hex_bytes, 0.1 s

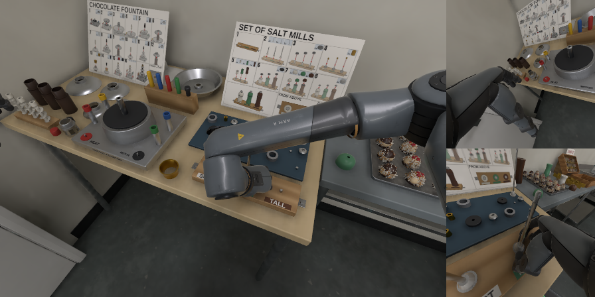R 68 509 325, -17 91 38, 97 9 21, 12, tips 17 26 108, 25 63 110, 6 44 64, -14 43 57. L -452 283 315, -1 100 1, 48 1 -88, 96, tips 17 13 122, 29 -106 123, 6 -107 125, -18 -107 121. Base. Head 0 49. Camera 1391, 0 75 66, 100 0 0

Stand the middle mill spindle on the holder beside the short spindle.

800800800800800800D347FF7DB80680782B8008007F98197FF7F9813800800800800800800000800800800800800800800800800800800800800800800800800
